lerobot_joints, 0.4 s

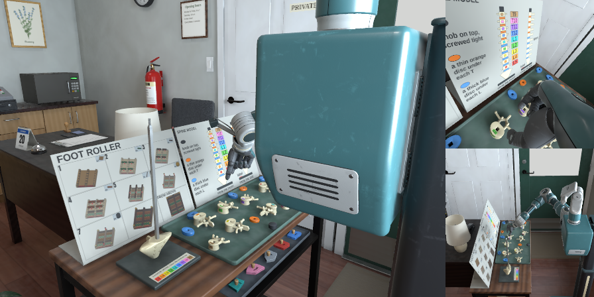R joints 88 71 -114 112 36 -72 134, 522 -361 155, 29 13 -95, 38 -93 -1, 25, tips 15 19 124, 15 74 125, 7 43 75, -10 40 66, -21 39 60. Torso joints 740. Base. Camera -109 437 522, 62 -74 -27, -77 -64 -1
{"j1.pos": 87.8, "j2.pos": 70.7, "j3.pos": -113.6, "j4.pos": 112.5, "j5.pos": 36.0, "j6.pos": -72.1, "j7.pos": 134.2, "grip.pos": 26, "thumb_x.pos": 14.7, "thumb_y.pos": 18.6, "thumb_z.pos": 124.0, "index_x.pos": 14.7, "index_y.pos": 74.3, "index_z.pos": 125.0, "middle_x.pos": 6.5, "middle_y.pos": 43.5, "middle_z.pos": 74.7, "ring_x.pos": -10.1, "ring_y.pos": 40.0, "ring_z.pos": 66.4, "little_x.pos": -21.3, "little_y.pos": 39.0, "little_z.pos": 59.9, "t1.pos": 740.5, "forward.pos": 0.0, "left.pos": 0.0, "turn_left.pos": 0.0}

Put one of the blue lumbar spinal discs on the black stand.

{"j1.pos": 78.0, "j2.pos": 62.7, "j3.pos": -112.7, "j4.pos": 92.9, "j5.pos": 35.4, "j6.pos": -71.2, "j7.pos": 156.0, "grip.pos": 26, "thumb_x.pos": 14.4, "thumb_y.pos": 18.7, "thumb_z.pos": 124.0, "index_x.pos": 14.6, "index_y.pos": 74.4, "index_z.pos": 125.0, "middle_x.pos": 6.5, "middle_y.pos": 43.5, "middle_z.pos": 74.8, "ring_x.pos": -10.2, "ring_y.pos": 40.1, "ring_z.pos": 65.5, "little_x.pos": -21.0, "little_y.pos": 39.0, "little_z.pos": 60.1, "t1.pos": 741.2, "forward.pos": 0.0, "left.pos": 0.0, "turn_left.pos": 0.0}
